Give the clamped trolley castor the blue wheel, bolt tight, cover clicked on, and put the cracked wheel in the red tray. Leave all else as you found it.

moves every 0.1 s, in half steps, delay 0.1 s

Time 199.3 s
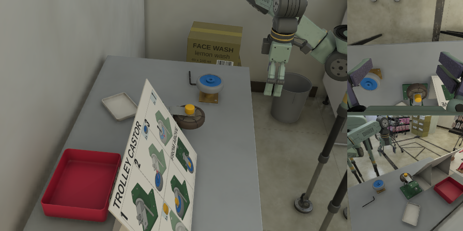C539 R579663483500600500484500401120e583631569

hold
R489494495501500504500
R472482487501498508500
R448468474502496518500
R427454463504494532500
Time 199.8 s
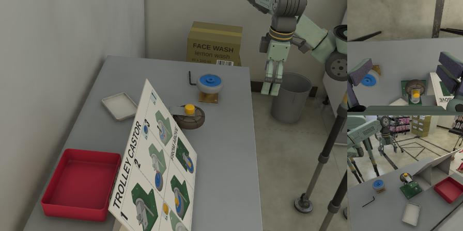C539 R573660480494600501486500401120e582629565

R426454461504494534500
R444462469503496524500
R468478484502498512500
R485492494
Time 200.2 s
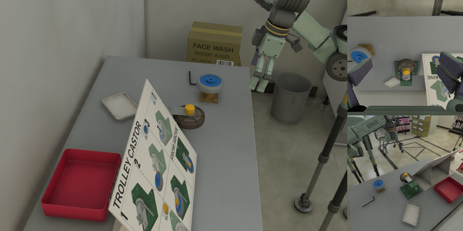C539 R561652474477597503489500401120e583623557

hold
R500500500
R500500500500500502460
R490502501500500500460
R476508503500500498460
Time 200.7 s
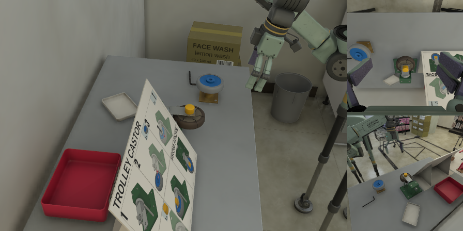C539 R560652474476597503489500401116e583623557

R450514506499500494460
R425516510499500492460
R403516512498500488460
R391512512496500486460
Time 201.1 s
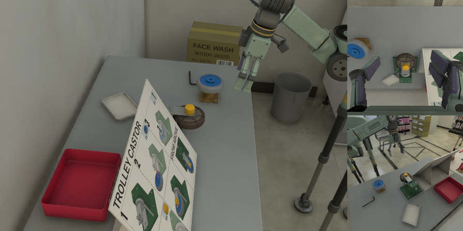C539 R549655475481598503489500401087e580628555

R385520513496500482500
R389530514498500482500
R409546512498500484500
R436558506498500488500
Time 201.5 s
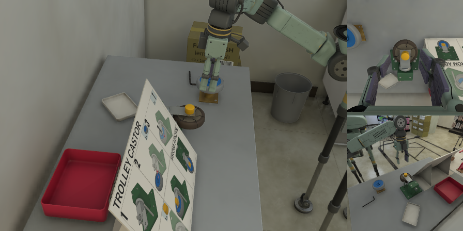C539 R524661478496600500489500401052e574635546

R464558503499498494500
R484548500500498498500
R494528501500500500500
R498512500
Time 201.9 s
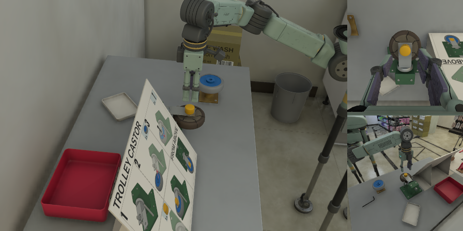C539 R519671478500600500489500401052e572640545

hold
hold
R502516500
R502534500
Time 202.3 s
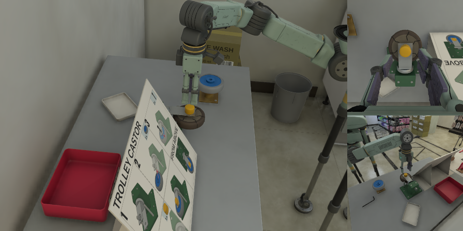C539 R519671478499600500489500401052e571641546

R500548502
R500550500
R500542500
R500532500
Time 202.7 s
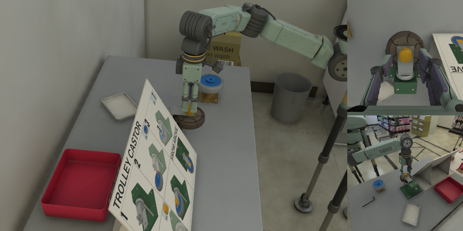C539 R519682478500600500489500401052e570646549

R500516500
hold
hold
R500498500500500498460
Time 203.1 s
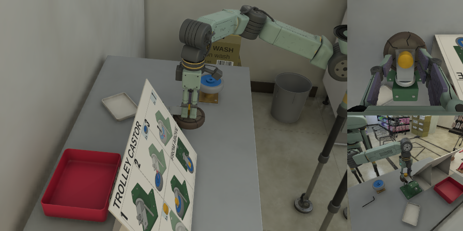C539 R519684478499600500489500401052e570647549

R500498500500500500460
R500500500500500500460
R500500500500500500460
R500500500500500500460
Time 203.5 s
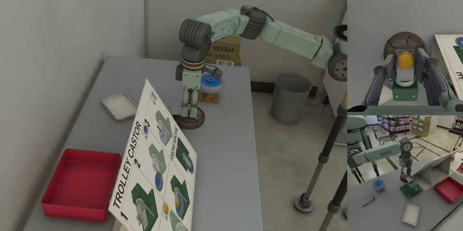C539 R519684478500600500489500401036e570647549

R500500500
hold
hold
hold
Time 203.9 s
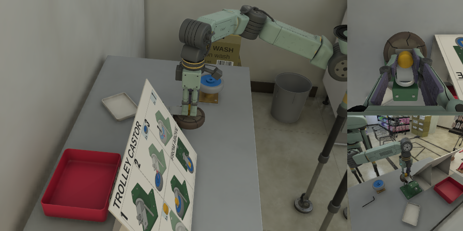C539 R519684478500600500489500401028e570647549

hold
R500490500
R500480500
R500468502
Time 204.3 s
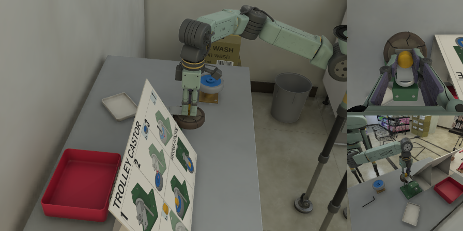C539 R519683478500600500489500401028e570646549

R504464499498500498500
R516474496491500491500
R535482493486500484500
R563496490488500481500
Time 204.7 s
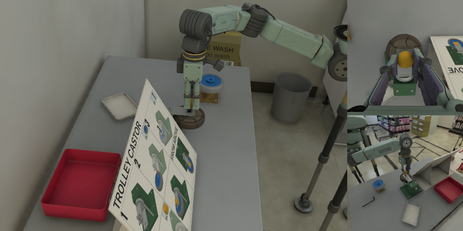C539 R524677478507600493489494401028e571645550

R583516487494500487500
R591554488504500499500
R584588491513500510500
R570612493514500514500
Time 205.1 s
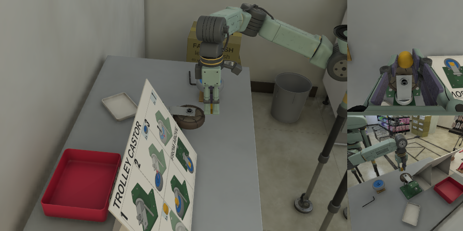C539 R542689475505600498489499401028e571649558

R552608495507500511500
R532590498503500508500
R516564498
R504540499
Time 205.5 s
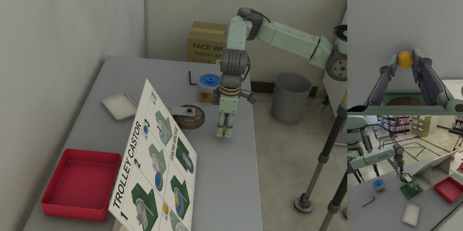C539 R548706475500600500489500401028e571655562

R500524500
R500512500
R500502500498500500518
hold
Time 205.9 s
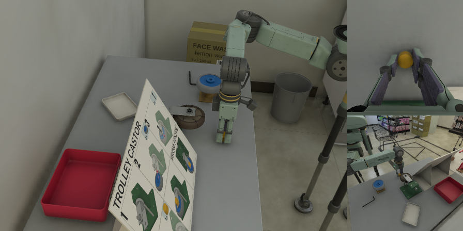C539 R548709475500600500489500401029e571657562

R500500500500500500500
R500500500
hold
hold
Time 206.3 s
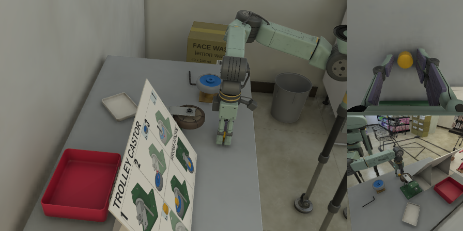C539 R548709475500600500489500401046e571657562

hold
hold
R500482500500500500470
R500464502500502500500
R498448512500512500500
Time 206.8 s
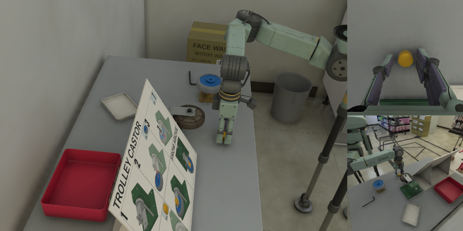C539 R548704476500600500488500401040e571655562

R492440529500526500500
R482436561500540500500
R475436592500550500500
R472444610500552498500
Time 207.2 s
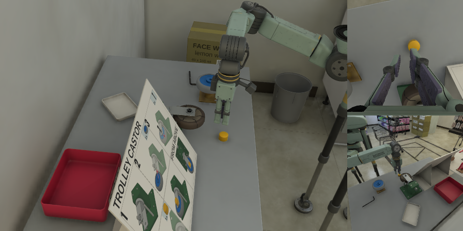C539 R543691490499600500458499409016e576648571

R470456617500552498500
R469470619500552500500
R467480625502552500500
R467490625502550500500
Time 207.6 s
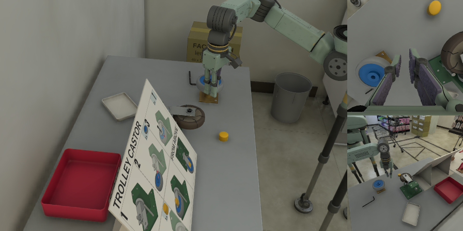C539 R537685515500600499428500430016e586645586

R466500627502552500500
R466510625500550500500
R466520625500552500500
R467532621500552500500
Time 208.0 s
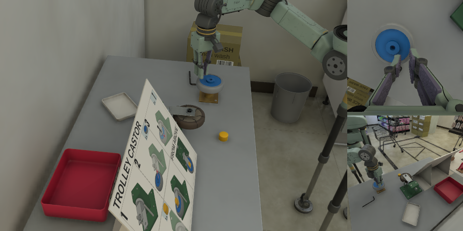C539 R529687541500600499408499462016e596646597

R468542617502552500500
R473552604502550500500
R477556588502548500500
R485550556500538500500
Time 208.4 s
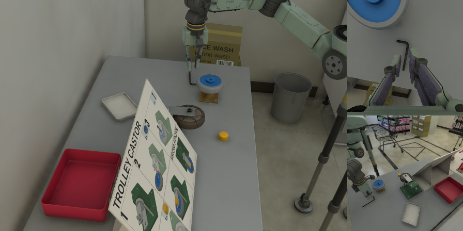C539 R524697560500600499400500493016e602651604

R493534527500524500500
R497518508502512502500
hold
hold
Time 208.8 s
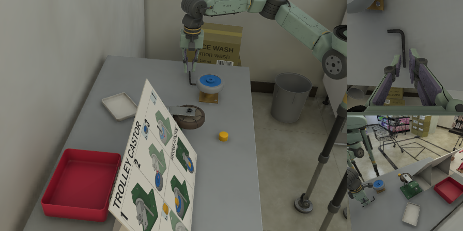C539 R523701564500600500400500504016e602652605

hold
R504514498500496500500
R505530495500494498500
R506536497498494498500
R502532498498496500500
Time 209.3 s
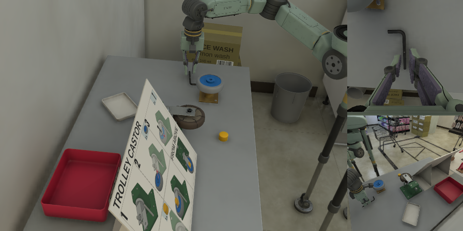C539 R524706563501600500400501501016e603655606

R502524500
R500516498500498500500
R500508500
hold
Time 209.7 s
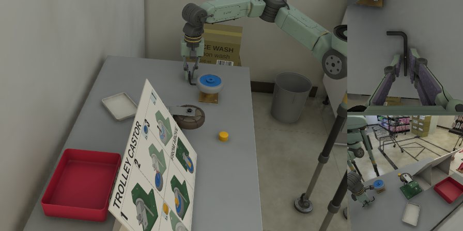C539 R524709563500600500400500500016e603657607

R500506500500500500484
hold
hold
hold
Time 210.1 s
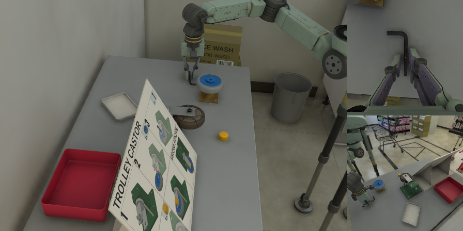C539 R524709563500600500400500500007e603657607

hold
hold
hold
hold
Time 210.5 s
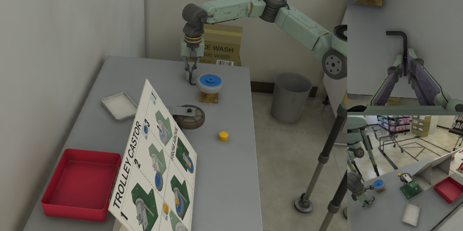C539 R524709563500600500400500500006e603657607

R500492500
R498480500498500500500
R495468505493500507500
R491466507488500516500
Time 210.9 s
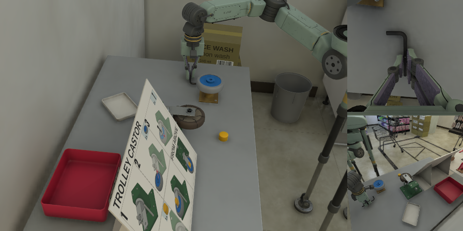C539 R524707563499600499400499500006e604656607

R486466502479502525500
R485468494474502534500
R488464481475502539500
R488458471479502543500
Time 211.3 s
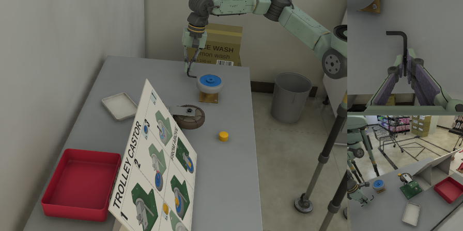C539 R521700563480597484402480502006e614660614

R490456469483502542500
R489460473487502538500
R492470483491502527500
R493478489494502519500
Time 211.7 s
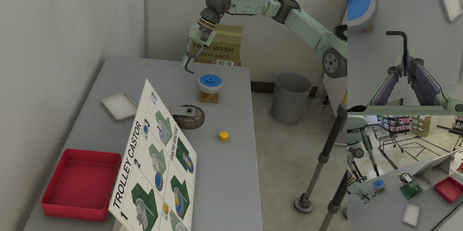C539 R519691556452584474412452508006e622665618

hold
R498496498499500504500
hold
hold
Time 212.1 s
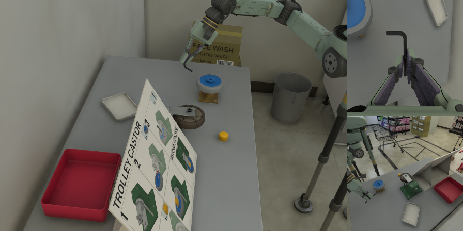C539 R518689556448581473415448509006e623666619

hold
B500504500
B500511500
B499519500
B499526500
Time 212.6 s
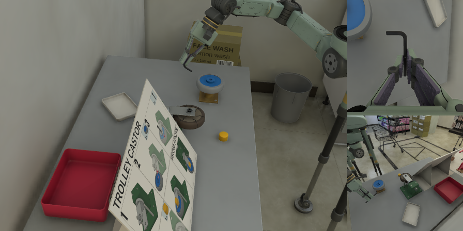C539 R517689552448581472415448509006e622666615

B499532500
B499536500
B499539500
B499541500
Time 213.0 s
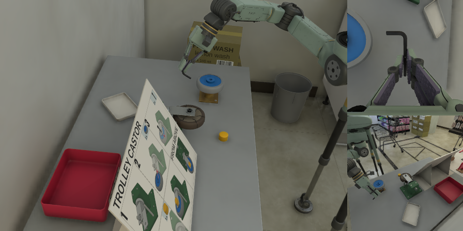C539 R516689538448581473415448509006e620666601

B498541501
B498538501
B499535500
B500529500
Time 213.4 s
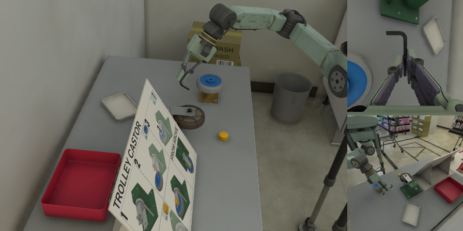C539 R514689523448581473415448509006e618666585

B499522500
B499515500
hold
hold
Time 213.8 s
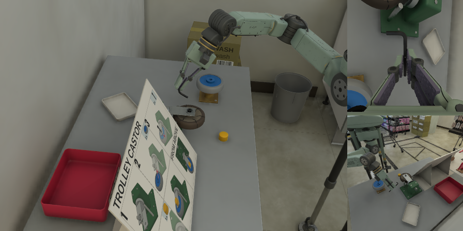C539 R513689514448581473415448509006e617666578

hold
hold
hold
hold
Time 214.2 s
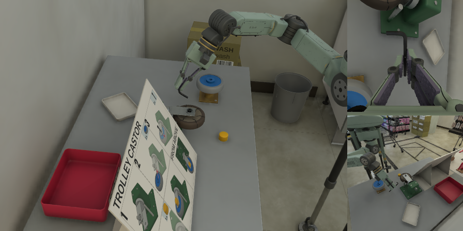C539 R513689515448581473415448509006e617666578

hold
R503492490499498508500
R503484477498496516500
R506476467498492529500
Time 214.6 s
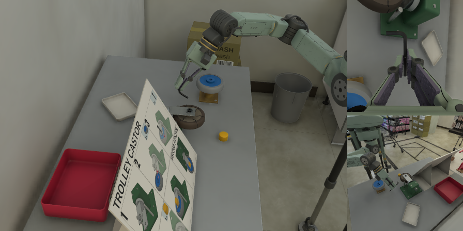C539 R513687512443577471419442507006e619667579

R507468459497490539500
R506464453498488547500
R506462451499488553500
R506464453499488555500
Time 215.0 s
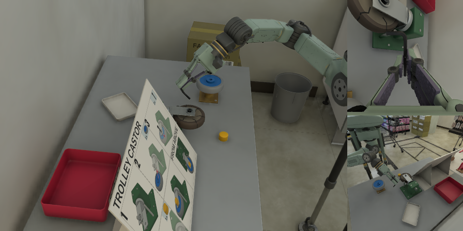C539 R515680502423553464443418503006e625675581

R509466457499490555500
R507470459499492555500
R507474463501494554500
R506480469502498550500
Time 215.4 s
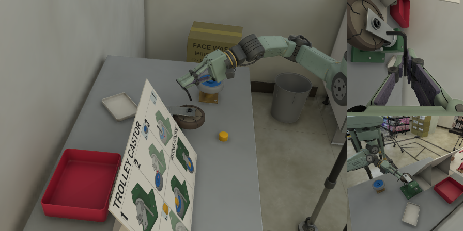C539 R516674494411520460478403501006e629693580

R505486477502500544500
R502494486500500534500
R499500494501500524500
R500502498
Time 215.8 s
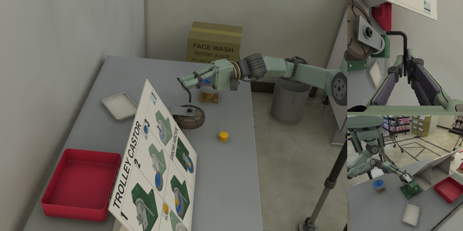C539 R517673491408500460500400500006e630712573

hold
hold
R500514498
R500526498
R500528498
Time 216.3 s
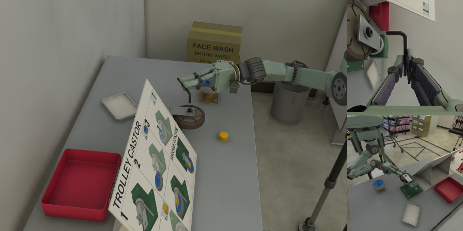C539 R517675491408500460500400500006e631715572

R500520500
R500510500
hold
hold
